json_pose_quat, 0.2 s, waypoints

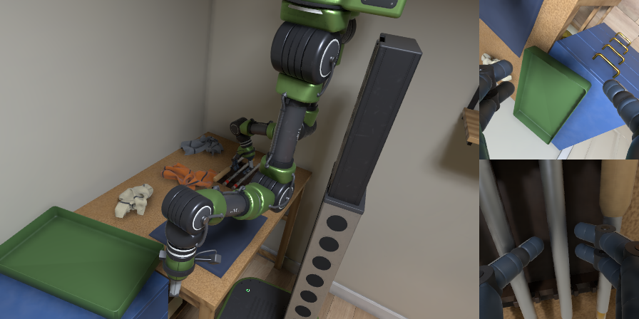R 360 -348 41, 14 -2 -99, 98 -15 14, 30, tips 0 -24 145, 12 23 146, -12 23 146. L 217 503 303, 25 -44 -86, -29 81 -50, 89, tips 0 53 146, 12 -53 147, -12 -53 147. Base. Camera -34 956 939, 25 -81 -52, -92 -37 13
{"right": {"position": [0.360, -0.348, 0.041], "rotation": [0.054, 0.758, 0.648, 0.045], "gripper": 0.030, "thumb": [0.000, -0.024, 0.145], "index": [0.012, 0.023, 0.146], "middle": [-0.012, 0.023, 0.146]}, "left": {"position": [0.217, 0.503, 0.303], "rotation": [0.087, -0.178, 0.948, -0.248], "gripper": 0.089, "thumb": [0.000, 0.053, 0.146], "index": [0.012, -0.053, 0.147], "middle": [-0.012, -0.053, 0.147]}, "base": [0.000, 0.000, 0.000]}

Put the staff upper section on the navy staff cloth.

{"right": {"gripper": 0.022, "thumb": [0.000, -0.020, 0.145], "index": [0.012, 0.018, 0.146], "middle": [-0.012, 0.018, 0.146]}, "left": {"gripper": 0.090, "thumb": [0.000, 0.054, 0.146]}}
